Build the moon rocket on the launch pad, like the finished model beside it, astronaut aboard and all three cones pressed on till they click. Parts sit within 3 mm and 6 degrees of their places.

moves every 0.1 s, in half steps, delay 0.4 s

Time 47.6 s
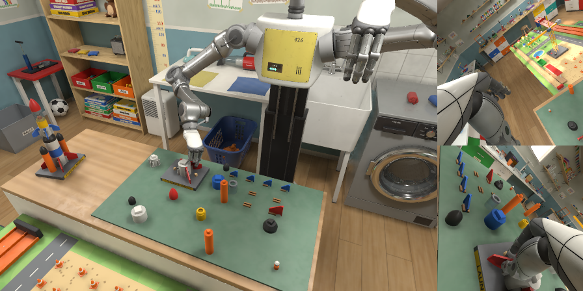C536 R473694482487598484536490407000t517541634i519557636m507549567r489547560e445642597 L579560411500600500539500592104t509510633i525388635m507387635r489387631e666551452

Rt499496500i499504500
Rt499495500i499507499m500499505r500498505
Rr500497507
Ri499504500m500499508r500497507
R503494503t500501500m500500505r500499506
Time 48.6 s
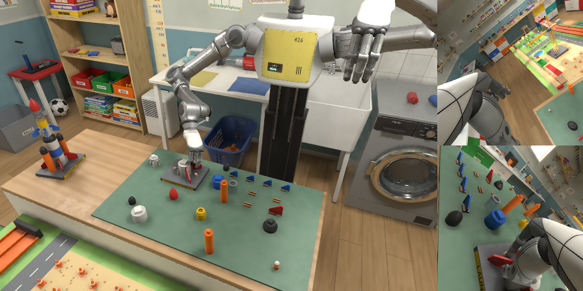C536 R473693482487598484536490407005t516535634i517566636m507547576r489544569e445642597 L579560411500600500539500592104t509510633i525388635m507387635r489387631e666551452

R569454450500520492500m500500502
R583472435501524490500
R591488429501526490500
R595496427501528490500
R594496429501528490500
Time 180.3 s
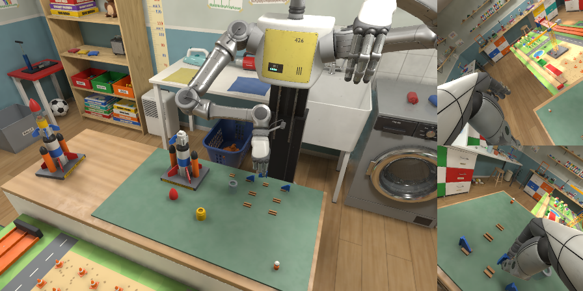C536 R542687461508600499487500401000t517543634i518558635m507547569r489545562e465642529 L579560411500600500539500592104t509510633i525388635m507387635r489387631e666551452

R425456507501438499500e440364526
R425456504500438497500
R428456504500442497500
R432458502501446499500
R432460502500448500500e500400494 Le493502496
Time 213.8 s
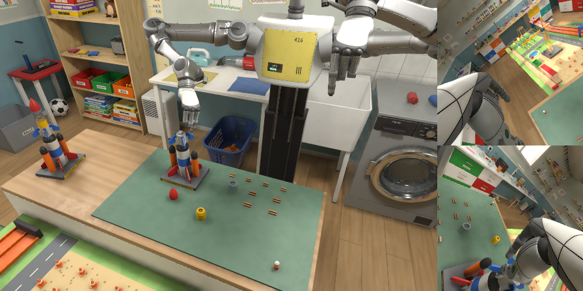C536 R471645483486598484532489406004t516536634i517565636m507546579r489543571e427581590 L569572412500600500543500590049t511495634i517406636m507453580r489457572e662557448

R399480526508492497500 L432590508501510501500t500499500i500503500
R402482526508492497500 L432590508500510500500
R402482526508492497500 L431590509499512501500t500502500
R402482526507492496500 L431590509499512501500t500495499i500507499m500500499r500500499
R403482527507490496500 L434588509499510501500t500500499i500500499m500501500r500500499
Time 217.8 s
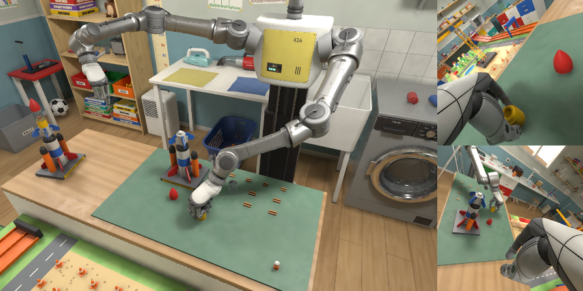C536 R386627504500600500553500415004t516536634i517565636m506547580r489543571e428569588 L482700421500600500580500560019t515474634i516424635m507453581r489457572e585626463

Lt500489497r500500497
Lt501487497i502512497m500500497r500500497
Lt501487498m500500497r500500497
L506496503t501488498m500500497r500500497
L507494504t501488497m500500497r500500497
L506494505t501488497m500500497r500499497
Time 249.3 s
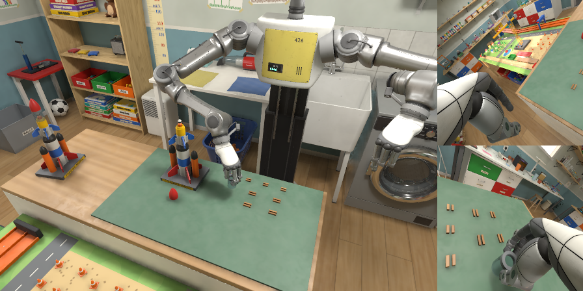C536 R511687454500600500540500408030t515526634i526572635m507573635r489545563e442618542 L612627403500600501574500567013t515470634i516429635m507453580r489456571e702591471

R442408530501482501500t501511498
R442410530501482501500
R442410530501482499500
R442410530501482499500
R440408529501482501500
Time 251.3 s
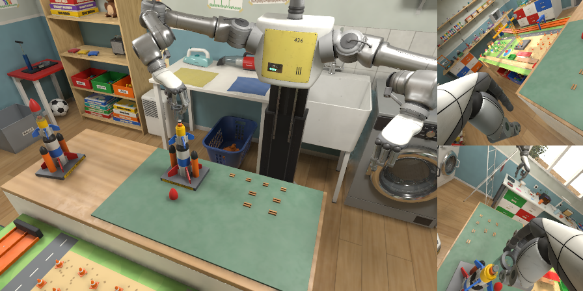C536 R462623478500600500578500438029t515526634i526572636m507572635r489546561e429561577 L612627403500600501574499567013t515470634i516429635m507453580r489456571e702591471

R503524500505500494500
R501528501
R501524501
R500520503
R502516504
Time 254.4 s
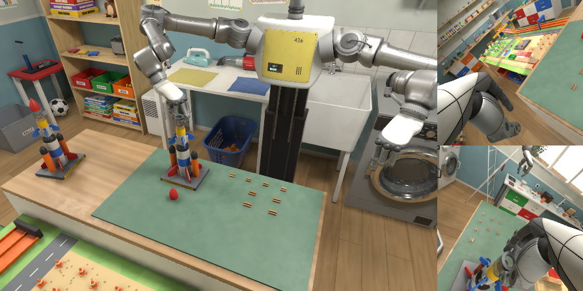C536 R462633478503600502578499438034t514524634i526574636m507574635r489546561e428566575 L612627403500600501574500567013t515470634i516429635m507453580r489456571e702591471

Rr500500504
R500490503
R500472503
R498456493499498499500t500499500m500501500
R493450475499494499500
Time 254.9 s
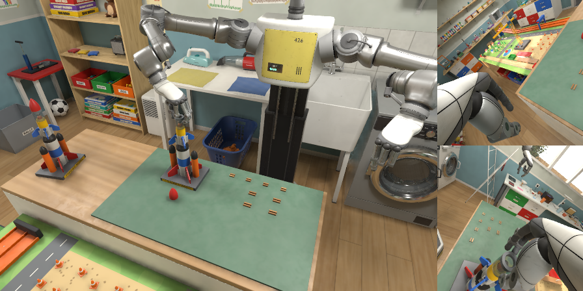C536 R462633478503600502578499438044t514520634i526581636m507580635r489543569e428566575 L612627403500600501574500567013t515470634i516429635m507453580r489456571e702591471

R489476454499492501500m500501500e505502442
R484522435499490501500e506520421
R482562428499490501500
R482582428499488501500
R484586435499488501500
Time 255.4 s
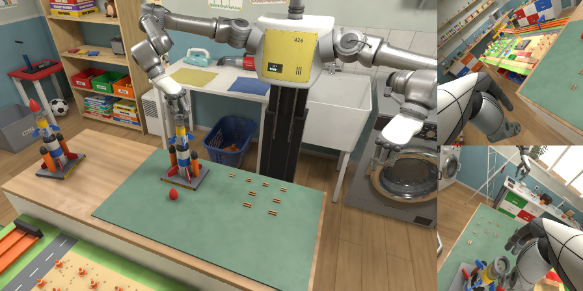C536 R462626476503600502579498439045t514520634i526581636m507581635r489543571e429564574 L612627403500600501574500567013t515470634i516429635m507453580r489456571e702591471

R485588442499490501500
R487592449497490503500e523562426
R489598457497490503500e527560430
R490602464497488503500
R492604471497488503500
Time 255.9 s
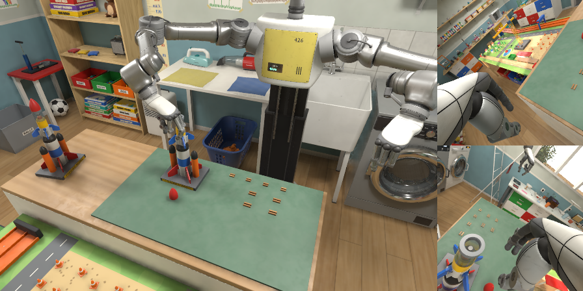C536 R457640458503600502585499448045t514520634i526581636m507581635r489543571e431574554 L612628403500600501574499567013t515470634i516429635m507453580r489456571e702591471

R495608482497490503500
R497604492497490503500e531566461
R499592499497492503500e529556467
R501572501e525546474
R502544504e516532482
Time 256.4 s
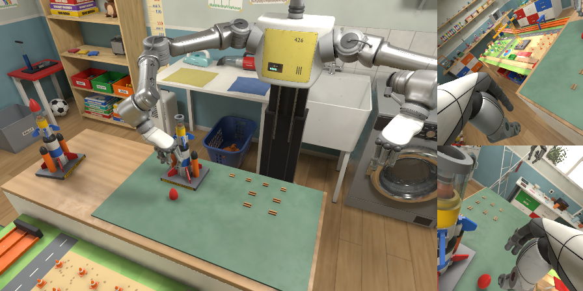C536 R454665446501600501590499456045t514520634i526581636m507581635r489543571e437590537 L612627403500600501574500567013t515470634i516429635m507453580r489456571e702591471

R499518504e510516490
Re505506494
R500498503
hold
R501504501
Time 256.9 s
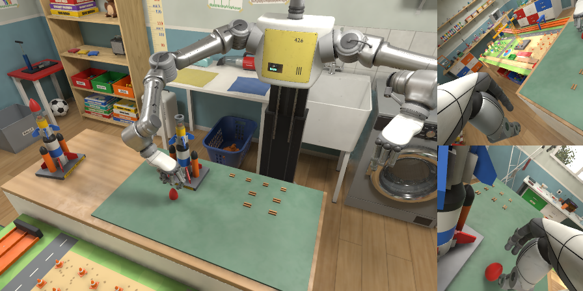C536 R454686445500600500592500461045t514520634i526581636m507581635r489543571e443603531 L612627403500600501574500567013t515470634i516429635m507453580r489456571e702591471

R501514501
R500528503
R500540503
R502542504
R502536504
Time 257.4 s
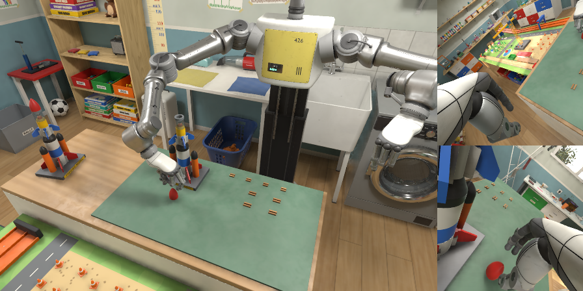C536 R454687445500600500592500461045t514520634i526581636m507581635r489543571e443604531 L612627403500600501574500567013t515470634i516429635m507453580r489456571e702591471

R499524504t501504500i500495500m500497500
R500518503t501505500i500493500m500495500
R500510503t501505500i500493500m500495500
Rt501504500i500493499m500495500
Rt501504500i500493499m500495500
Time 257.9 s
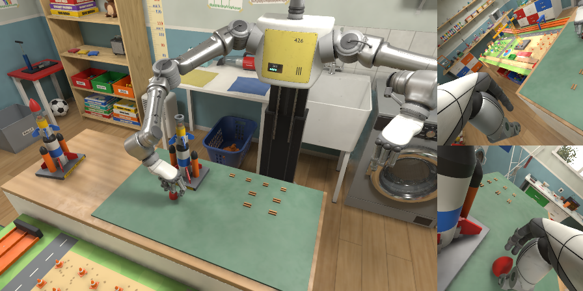C536 R454696445500600500592500461045t514520634i526581636m507581635r489543571e446610529 L612627403500600501574500567013t515470634i516429635m507453580r489456571e702591471

Rt501504500i500494500m500495500
Rt500499500i499500500m500495500
Ri499501500m500495500
Rt501505499i499497499m500499499
Rt501512498i500494499m500499499r500500498
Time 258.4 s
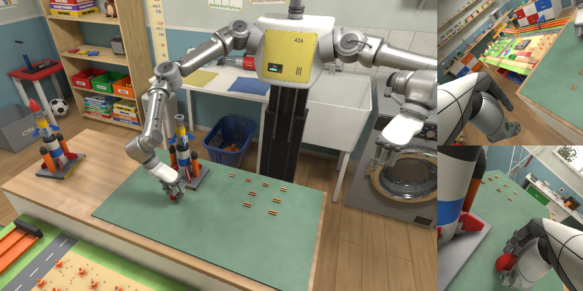C536 R454699445500600500592500461031t514526634i526571635m507574635r489543571e447612528 L612627403500600501574500567013t515470634i516429635m507453580r489456571e702591471

Rt501510498i500495499r500500497
Rt501509499m500497499r500500497
Rt501508499i499495499r500500497
R500492503r500500497
R500478503t501509498r500500497
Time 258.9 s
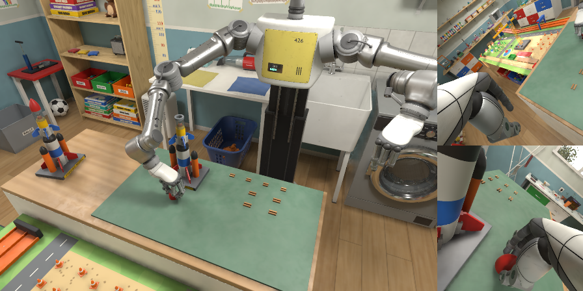C536 R454699445500600500592500461028t515526634i526570636m507571635r489543571e447612528 L612627403500600501574500567013t515470634i516429635m507453580r489456571e702591471

R500454503e490472502
R500428503t501508498r500501497e483454506
R500406503t501509498i499494498e479444511
R502392504t501508498r500501498e479442511
R500384506t501509498r500501498e481438512
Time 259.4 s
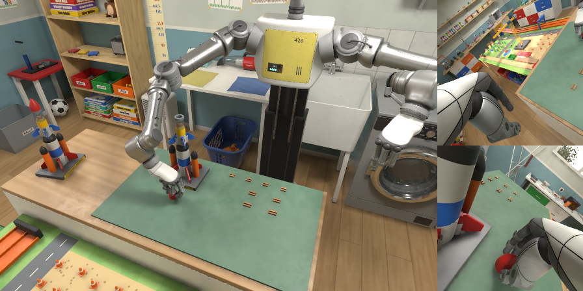C536 R454697445500600500592500461028t515527634i526570636m507571635r489543565e447611529 L612627403500600501574499567013t515470634i516429635m507453580r489456571e702591471

R503380508t501510498m500496498e482438516
R503382517t501511497i499493498r500501499e482438519
R507384525t501512497r500501499e481440529
R507390537t501512498m500496499e481444535
R510390545t501512498e482444543
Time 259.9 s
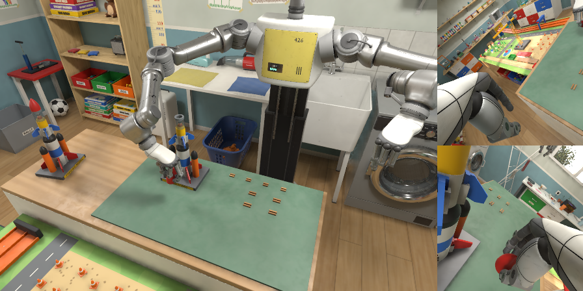C536 R454674445500600500592500461027t515527634i526570635m507571635r489545562e440596534 L612627403500600501574500567013t515470634i516429635m507453580r489456571e702591471

R512396555e483442550
R515402563
R518406569
R518406572
R520418576
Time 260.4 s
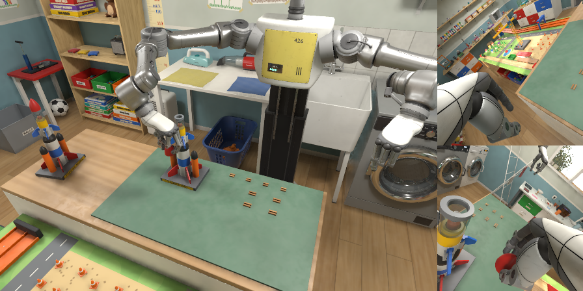C536 R455645452499600499592500461027t515527634i526569635m507571635r489546560e434579545 L612627403500600501574499567013t515470634i516429635m507453580r489456571e702591471

R518440583e494460568
R516472570
R510512542
R505530515
R500520503
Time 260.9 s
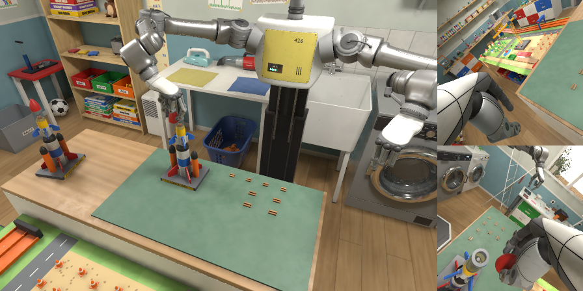C536 R460621468499600499592500461027t515527634i526569635m507571635r489546560e430566563 L612627403500600501574500567013t515470634i516429635m507453580r489456571e702591471

hold
hold
R502498504
R502500504
R503504503503500500500
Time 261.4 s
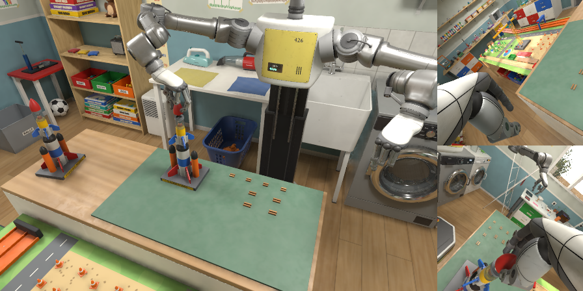C536 R462622478500600500592500461027t515527634i526569635m507571635r489546560e429564571 L612627403500600501574499567013t515470634i516429635m507453580r489456571e702591471

R501508501504500498500
R501508501
R501510501
R502510504
R502508504
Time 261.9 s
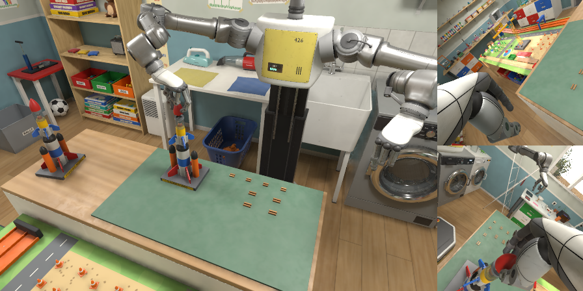C536 R462622478500600501592500461027t515527634i526569635m507571635r489546560e429564571 L612627403500600501574500567013t515470634i516429635m507453580r489456571e702591471

R500504503
hold
hold
hold
Rt501506499i499496499m500498499
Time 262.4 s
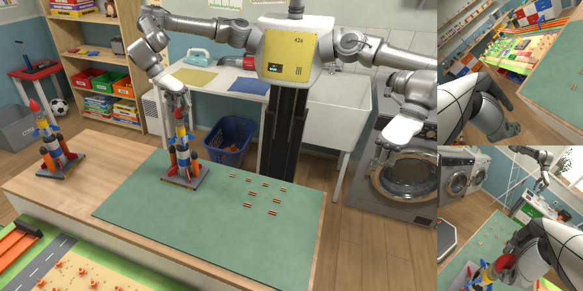C536 R462625478501600502592500461027t515527634i526569635m507571635r489546560e429565570 L612627403500600501574500567013t515470634i516429635m507453580r489456571e702591471

Rt500499500i500499500m500499500
Ri500501500m500501500
Ri500501500
Rt500500499i500501500m500502500
Rt500499500i500501500
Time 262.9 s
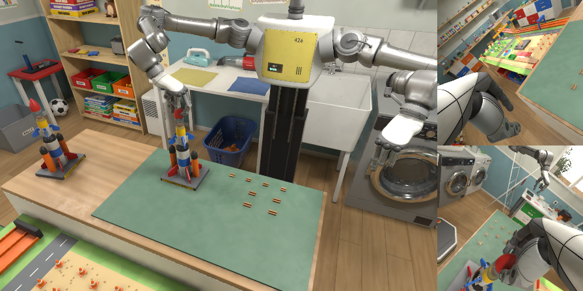C536 R462625478501600502592500461028t515527634i526570635m507571635r489546560e429565570 L612627403500600501574500567013t515470634i516429635m507453580r489456571e702591471

Rt499495500i500505500m500505500r500500501
Rt499496500i500507500m500505500r500498505
Rt500499500r500499506
Ri499503500r500499506
R502490504r500499506
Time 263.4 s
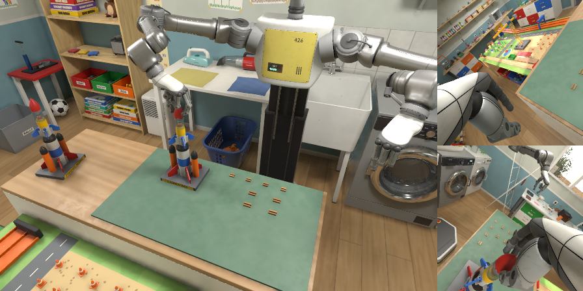C536 R462625478501600502592500461032t514525634i526572636m507574635r489546560e429565570 L612627403500600501574499567013t515470634i516429635m507453580r489456571e702591471

R502476504t500501500
R500462503
R500450503r500500501
R500450503
R500458503
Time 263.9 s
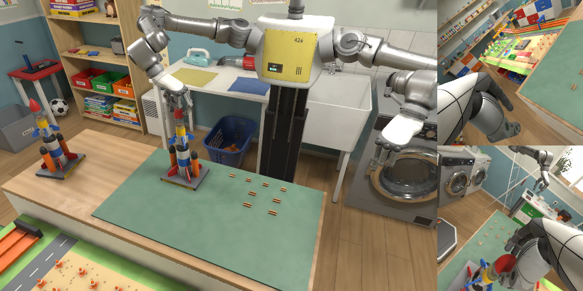C536 R462624478501600502592500461039t514523634i525578636m507578635r489544569e429565570 L612627403500600501574499567013t515470634i516429635m507453580r489456571e702591471

R501474501
R501488501
hold
R500498503
hold
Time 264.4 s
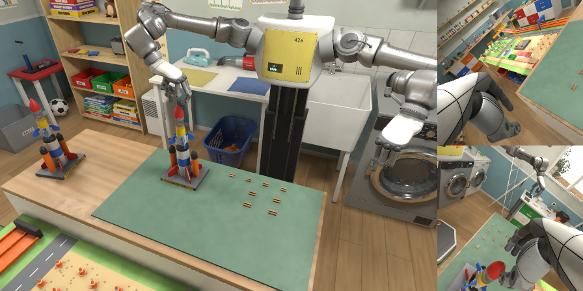C536 R462613478501600502592500461039t514523634i525578636m507578635r489544571e430562571 L612627403500600501574500567013t515470634i516429635m507453580r489456571e702591471

Rt500503500i501504500m500501500
Rt503516500i502524499m500514503r500499507
Rt508544493i503549490m500544501r498508536
Rt513565478i502558479m498562491r494553557
Rt513561470i501548473m498562477r491601533
Rt509540472m498537480r492600494
Rt504516486i500510490m499516488r499559474
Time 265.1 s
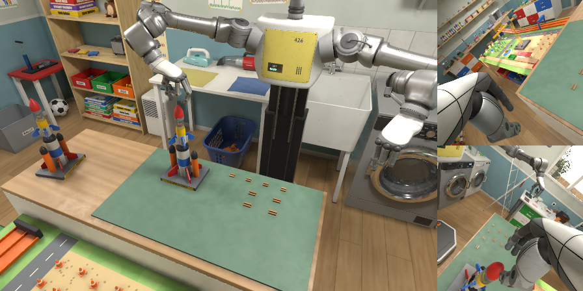C536 R462613478501600502592500461040t515528634i526587636m507582636r489543573e430561571 L612627403500600501574500567013t515470634i516429635m507453580r489456571e702591471

Rt502506493i500504495m499509492
Rm500507493
R507506501497502497500r500502499
R517518497493506493500
R524532495487514488500e496510516
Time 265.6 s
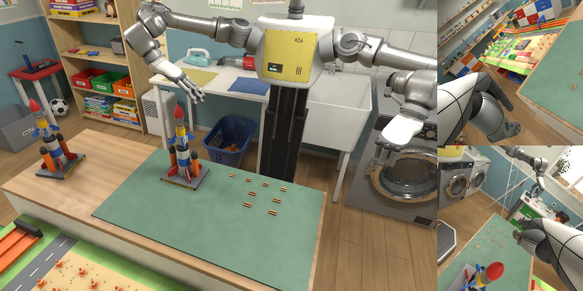C536 R462613478501600502592500461037t530602603i529652608m505658617r480651610e430561571 L612627403500600501574500567013t515470634i516429635m507453580r489456571e702591471

R528540493482522481500r500500499
R529544492478526474500r500499500
R528548493476526472500
R525550493478526471500
R525552493479524470500
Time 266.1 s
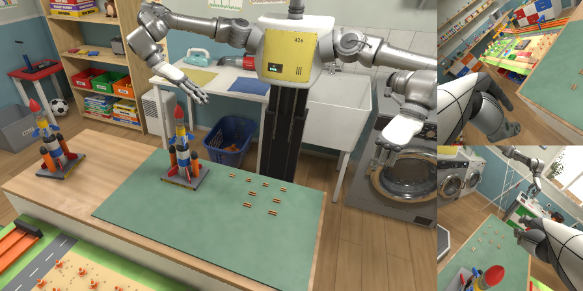C536 R465616477505600497590494457039t530604601i529655605m505665610r481657605e429563573 L612627403500600501574499567013t515470634i516429635m507453580r489456571e702591471

R521552495481522471500
R516552498485518478500
R508544500491512486500
R504532501496506493500
R501520501
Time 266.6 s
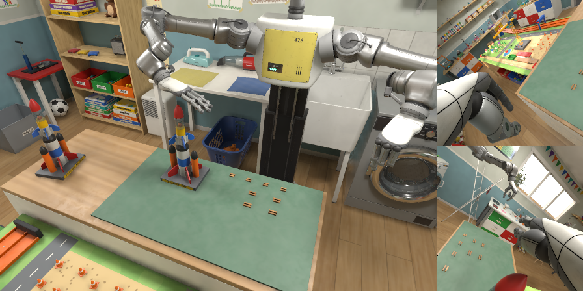C536 R473628473526594476573465442039t530604601i529655605m505665610r481656605e428569582 L612627403500600501574500567013t515470634i516429635m507453580r489456571e702591471

R503516503
R503514503
R501512501
R500514503
R500516503
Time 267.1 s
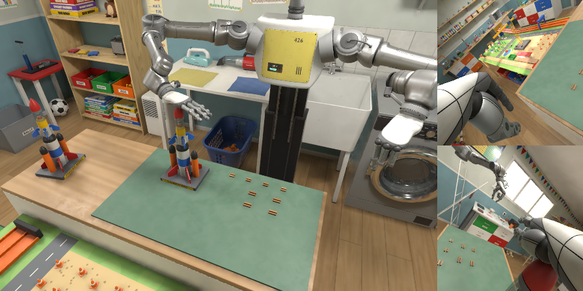C536 R475638472533588467563453438039t530604601i529655605m505665610r481656605e427577584 L612627403500600501574500567013t515470634i516429635m507453580r489456571e702591471

R501518501
R501520501
R503520503
hold
hold
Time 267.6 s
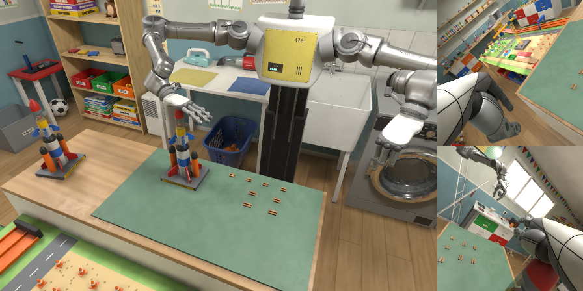C536 R475641472532589466563454438039t530604601i529655605m505665610r481656605e427578583 L612627403500600501574500567013t515470634i516429635m507453580r489456571e702591471

hold
R503510503
R503500503
R504490501
R503476503
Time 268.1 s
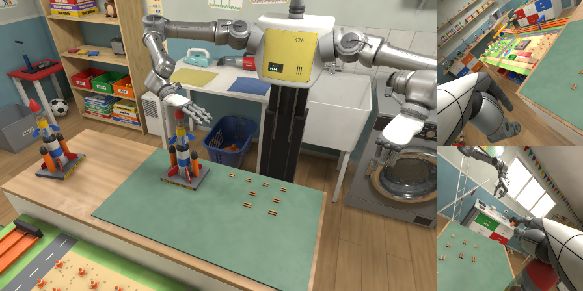C536 R475641472530589467564455438039t530604601i529655605m505665610r481656605e427578583 L612627403500600501574500567013t515470634i516429635m507453580r489456571e701591471

R503458503 L502496504
R500442503
R484424499
R462416494
R429430485
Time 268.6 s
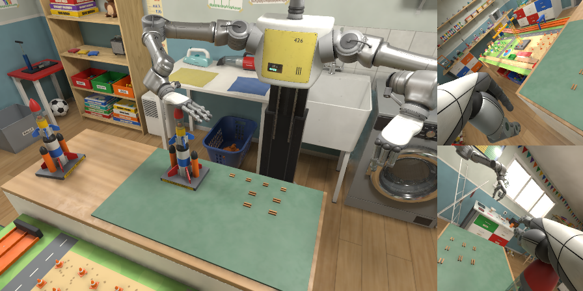C536 R475638472533589467563454438039t530604601i529655605m505665610r481656605e427577584 L612627403500600501574499567013t515470634i516429635m507453580r489456571e702591471

R403456481
R390482480
R386494478
R387502477e496552455
R393508479e497552448
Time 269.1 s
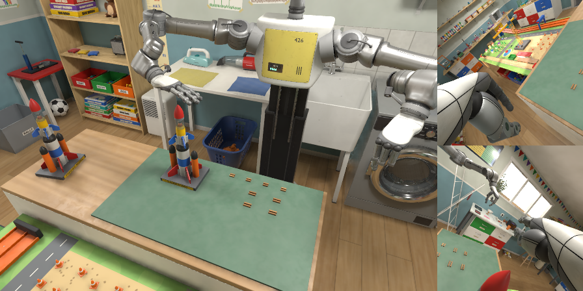C536 R465620470533588466563453438039t530604601i529655605m505665610r481656605e427572586 L612627403500600501574500567013t515470634i516429635m507453580r489456571e702591471

R412514483
R436514487
R467508494
R490502499
hold
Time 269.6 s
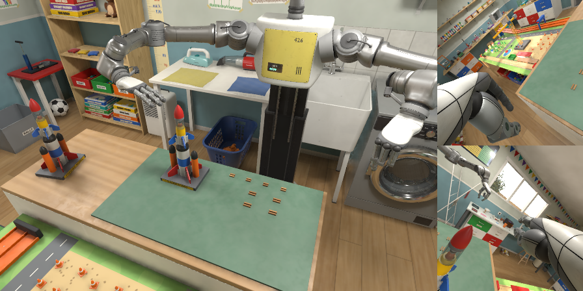C536 R437620464534588466563452439039t530604601i529655605m505665610r481656605e427581578 L612627403500600501574500567013t515470634i516429635m507453580r489456571e702591471

hold
hold
hold
hold
hold
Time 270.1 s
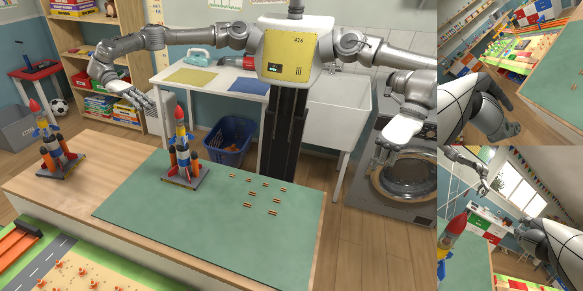C536 R430622463534588466563453439039t530604601i529655605m505665610r481656605e427585573 L612627403500600501574500567013t515470634i516429635m507453580r489456571e702591471

hold
hold
hold
hold
hold
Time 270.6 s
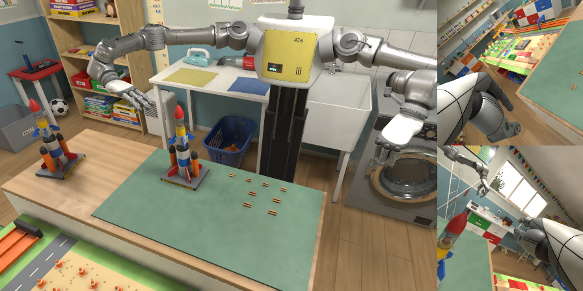C536 R430622462533588467563453438039t530604601i529655605m505665610r481656605e427585573 L612627403500600501574499567013t515470634i516429635m507453580r489456571e702591471

hold
hold
hold
hold
hold
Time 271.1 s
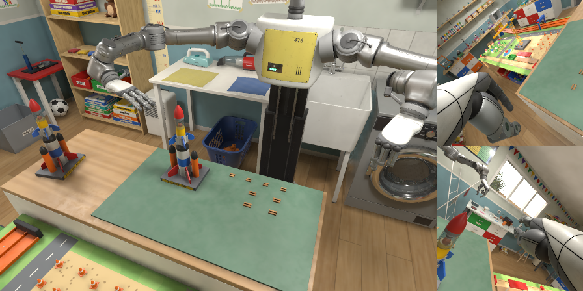C536 R430622463533588467563453438039t530604601i529655605m505665610r481656605e427584573 L612627403500600501574499567013t515470634i516429635m507453580r489456571e702591471

done
